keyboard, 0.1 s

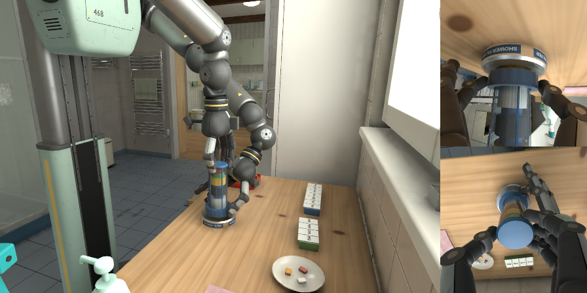R -8 227 662, 1 100 1, 37 -1 93, 44, tips 0 -29 143, 23 22 145, 0 33 146, -23 23 145. L 0 342 667, -55 71 -45, 63 0 -78, 68, tips 0 43 145, 23 -80 145, 0 -43 147, -23 -85 142. Base. Camera 385, 0 25 97, 100 0 0

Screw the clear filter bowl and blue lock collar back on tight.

R> x15 L> a1 q3 thumb 0 1 0
